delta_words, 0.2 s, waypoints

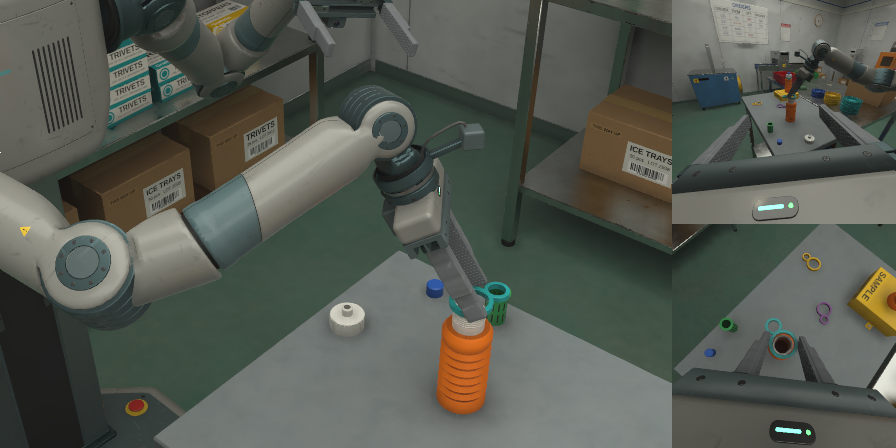R 165 729 875, 47 88 -6, -13 0 -99, 53. L 50 607 1312, 34 17 -92, -91 -18 -37, 128. Camera 908, 0 58 81, 100 0 0

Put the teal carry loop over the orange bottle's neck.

R down 7 close 4 L right 0 tipaway 0
